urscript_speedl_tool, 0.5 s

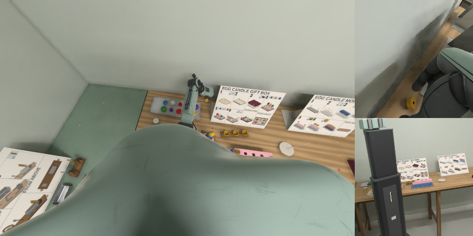R 231 813 610, 0 97 23, 100 0 0, 31, tips 20 22 149, 20 92 150, 7 53 90, -14 49 80. Base. Camera 1684, 0 90 44, 100 0 0

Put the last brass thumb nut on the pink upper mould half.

speedl(in_tool([-0.031, 0.050, 0.032, 0.06, -0.06, -0.28]), a=5)
rq_move(213)
set_thumb([-0.001, 0.013, -0.002])
set_index([0.001, -0.011, -0.001])
set_middle([0.000, 0.000, -0.003])
set_ring([0.000, 0.000, -0.003])
set_base([0.000, 0.000, 0.000])
